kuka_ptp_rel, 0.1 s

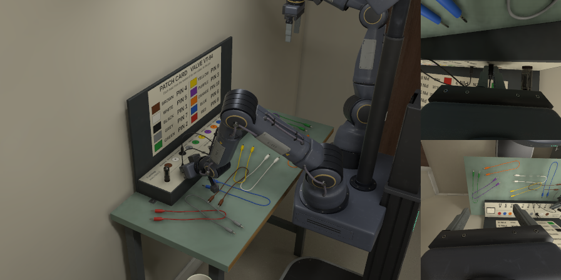R joints -29 7 -26 66 -18 108 -8, 392 -308 464, 0 0 -100, -10 100 0, 100. L joints 19 43 4 116 -33 -33 -12, 568 210 79, 80 -30 -53, 35 94 0, 10. Torso joints 517. Base. Camera -248 1397 1110, 43 -73 -53, -86 -51 0

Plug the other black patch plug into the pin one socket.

L: GRIP(0.0)
